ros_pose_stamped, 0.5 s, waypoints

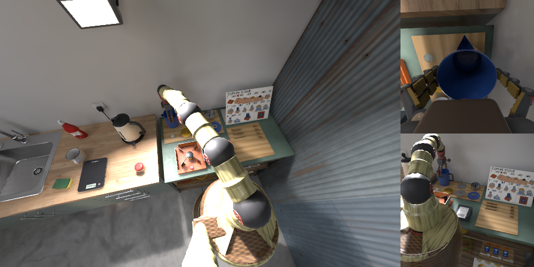R 781 359 972, 0 -1 -100, 99 11 0, 132. Base. Camera 50 190 1898, 49 -6 -87, -11 -99 0
pose: {position: {x: 0.7813, y: 0.3587, z: 0.9721}, orientation: {x: 0.667, y: 0.745, z: -0.003, w: 0.001}}
gripper: {position: 0.1320}
base: {forward: 0.0000, left: 0.0000, turn_left: 0.000}

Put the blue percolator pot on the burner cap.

pose: {position: {x: 0.7807, y: 0.3580, z: 0.9557}, orientation: {x: 0.668, y: 0.744, z: -0.001, w: 0.001}}
